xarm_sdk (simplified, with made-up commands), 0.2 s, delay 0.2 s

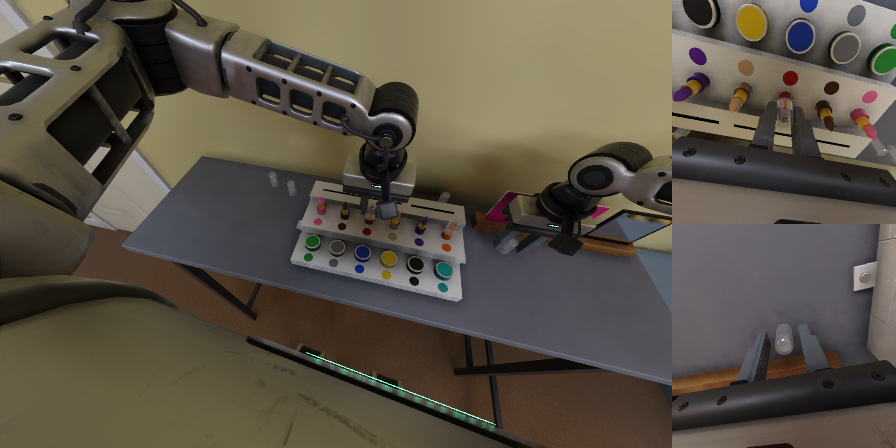R 448 -259 27, 0 0 -100, -8 100 0, 35. L 402 41 87, 12 1 -99, -8 100 0, 19. Base. Head 18 55. Camera 108 22 444, 55 18 -82, 31 -95 0
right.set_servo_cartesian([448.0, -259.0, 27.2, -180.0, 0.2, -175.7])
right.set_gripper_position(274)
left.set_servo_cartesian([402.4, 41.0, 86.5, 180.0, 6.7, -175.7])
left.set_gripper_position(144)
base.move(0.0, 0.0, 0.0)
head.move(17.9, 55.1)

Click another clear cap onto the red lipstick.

right.set_servo_cartesian([448.6, -258.9, 27.8, -180.0, 0.1, -175.7])
left.set_servo_cartesian([401.3, 41.6, 93.5, 179.8, 6.2, -175.8])
left.set_gripper_position(68)
base.move(0.0, 0.1, 0.0)
head.move(17.8, 54.9)
